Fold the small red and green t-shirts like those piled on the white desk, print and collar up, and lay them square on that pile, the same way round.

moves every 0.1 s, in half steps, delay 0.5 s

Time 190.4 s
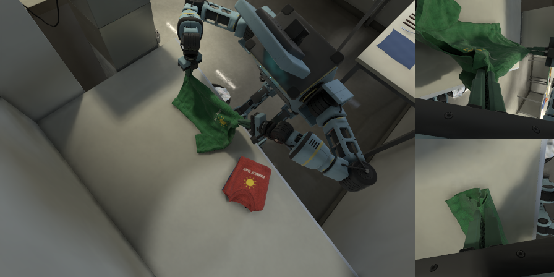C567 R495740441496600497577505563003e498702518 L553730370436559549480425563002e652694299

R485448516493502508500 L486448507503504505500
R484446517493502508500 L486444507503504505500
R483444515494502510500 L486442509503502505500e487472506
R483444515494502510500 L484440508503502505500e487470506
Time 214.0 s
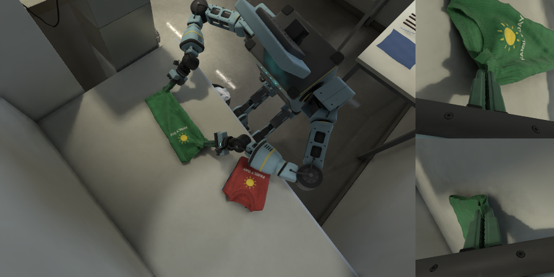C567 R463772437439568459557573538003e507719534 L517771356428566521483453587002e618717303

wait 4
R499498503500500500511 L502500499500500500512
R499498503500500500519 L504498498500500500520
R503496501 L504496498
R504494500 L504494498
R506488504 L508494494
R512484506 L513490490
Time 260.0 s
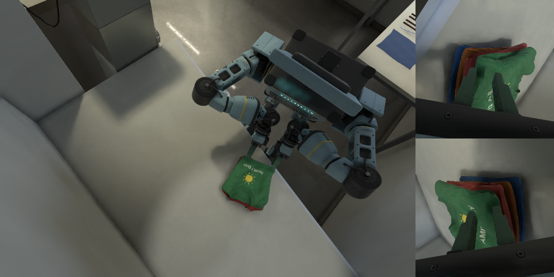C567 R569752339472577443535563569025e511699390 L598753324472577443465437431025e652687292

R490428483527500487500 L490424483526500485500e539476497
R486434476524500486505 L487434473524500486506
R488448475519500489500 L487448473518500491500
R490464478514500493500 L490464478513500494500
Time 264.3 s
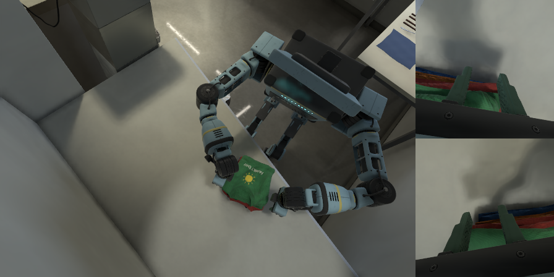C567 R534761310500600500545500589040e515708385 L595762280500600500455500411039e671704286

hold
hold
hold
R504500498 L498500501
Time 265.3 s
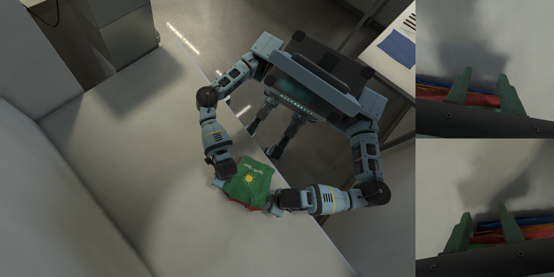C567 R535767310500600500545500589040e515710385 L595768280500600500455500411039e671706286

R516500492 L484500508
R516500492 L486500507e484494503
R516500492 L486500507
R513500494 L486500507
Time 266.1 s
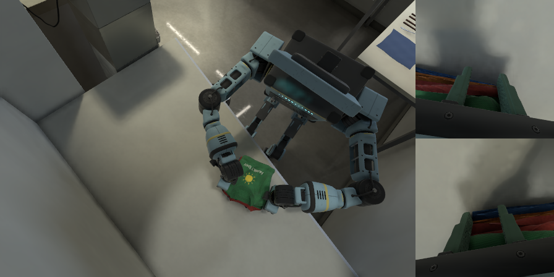C567 R541767308500600500545500589040e519710381 L589768284500600500455500411039e665706287

hold
hold
hold
hold
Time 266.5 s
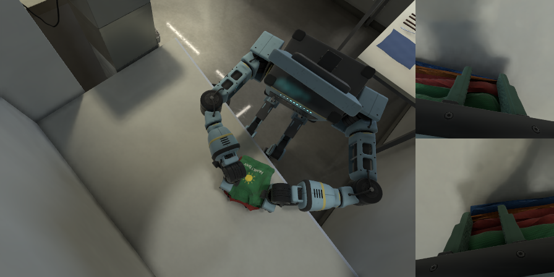C567 R543767306500600500545500589040e520710380 L587769285500600500455500411039e663706287

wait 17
R495500503 L505498497
R487500506 L512498492
R484498508 L515498490
R485498510 L514500493
R486496509 L514498493
R486496507 L514496493
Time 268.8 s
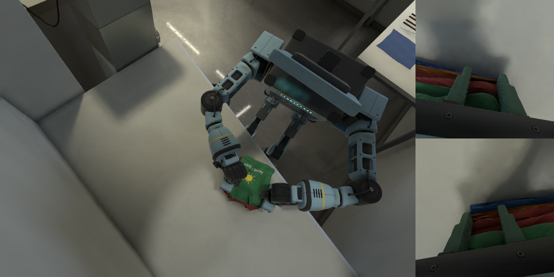C567 R543767306500600500545500589040e520710380 L587768285500600500455500411039e663706287

R486494507 L514494493
R486494507 L514494493
R486494507 L514494491
R486494507 L512492492500500500503
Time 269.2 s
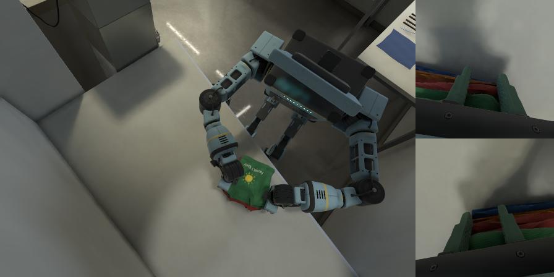C567 R540767308500600500545500589040e517710382 L590768283500600500455500411039e667706286

R492486506 L509484496
R496476506500500500505e495480503 L506474499500500500503
R498464505 L507464501e506476499
R496458506500500500505 L510456502502500499505
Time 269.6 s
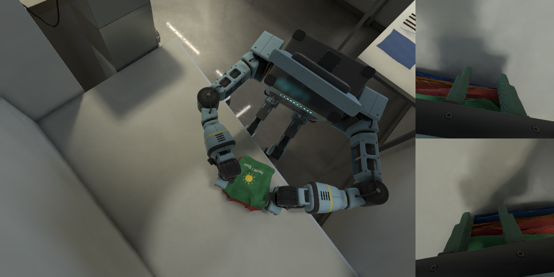C567 R536765310500600500545500589040e516710384 L593767281500600500455500411039e670706286

R499450507 L509448505
R502448513500500500509 L509444509500500500509
R509444518498500501500 L510442517498500501500
R515444522496500502510 L510444526496500502510
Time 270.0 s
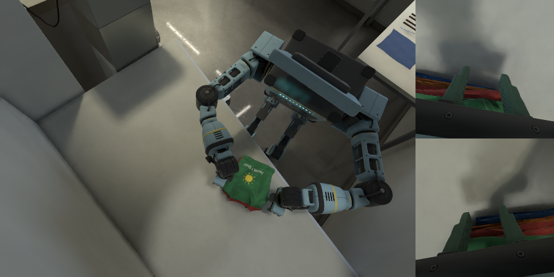C567 R535762311500600500545500589045e514706386 L595763281500600500455500411045e672703286

R521446525496500502500 L510446531495500503500
R524446528496500502509 L510446535495500503509
R523446529496500502500e489468519 L510448535496500502500e506466504
R524446528495500503510e491466518 L509448538496498502510e507464506
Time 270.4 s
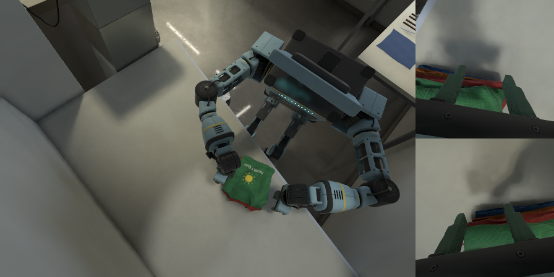C567 R536749314499600499545501590059e512701388 L597749283499600500455499411059e674697286

R525450530495500503500e492472515 L510448540496498502500
R526450532496500502507e494476516 L512450539495500503507
R529454533496500502500e494476516 L513456541495500503500
R531460536495500503507e494480516 L513462547495500503507
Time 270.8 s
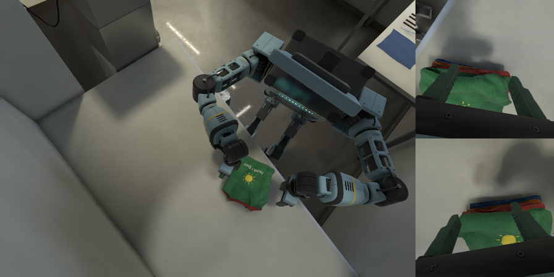C567 R540737320498600496545505589078e510695392 L599737291497600496455495411078e677691286

R531462538493500503500e493478519 L512462549495500503500
R531470538495500503505e493480519 L512470549494500501505
R530472535495500503500 L512472543495500503500
R526478532495500503503 L510478540495500503503
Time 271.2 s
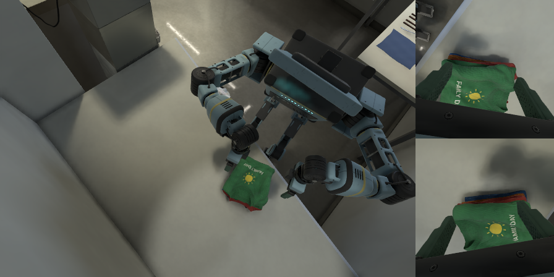C567 R545728326496600492544509589095e508689395 L601728298496600492456491411095e678684288

R523480525 L509482533496500502500
R518484520498500501500 L506486526
R510492511 L504492514
L502498504500500500500
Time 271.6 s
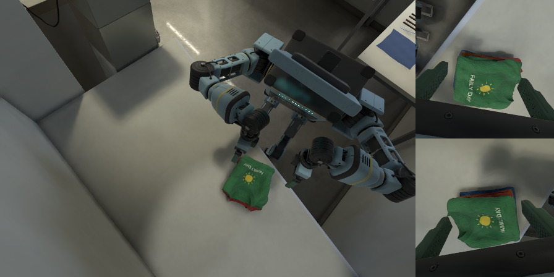C567 R552720335493599487544514588107e507685399 L604720309494599487456486411107e678679289

hold
hold
hold
hold
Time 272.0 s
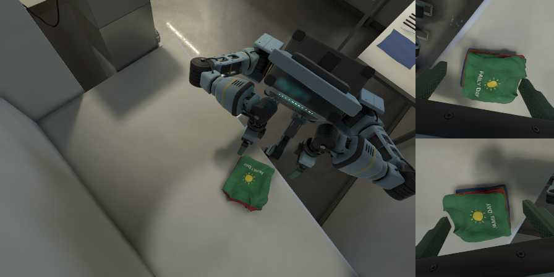C567 R557716340492598484544518588110e507683400 L606716316492599485456483412110e677676290

hold
hold
hold
hold
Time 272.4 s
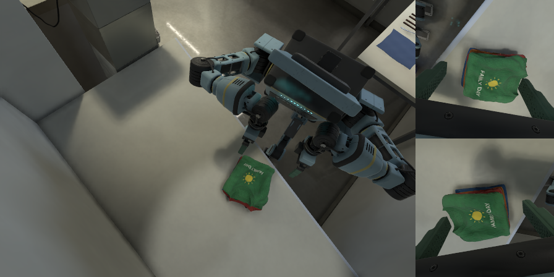C567 R557716340492598485544517588110e507683400 L606716316492599485456483412110e677676290

hold
hold
hold
hold
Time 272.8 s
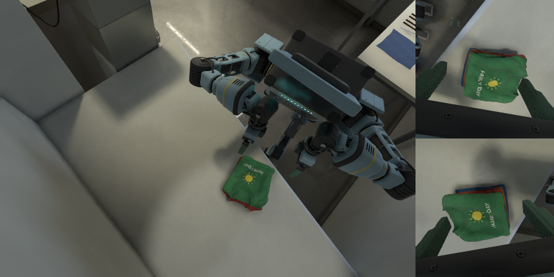C567 R557716340492598485544517588110e507683400 L606716316492599485456483412110e677676290

hold
hold
hold
hold
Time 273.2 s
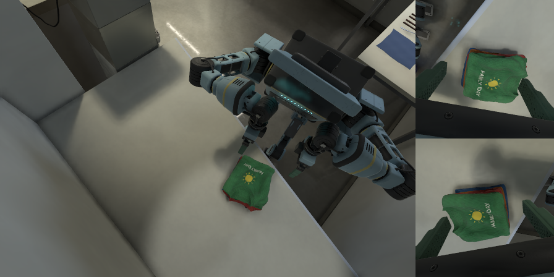C567 R557716340492598485544517588110e507683400 L606716316492599485456483412110e677676290

done
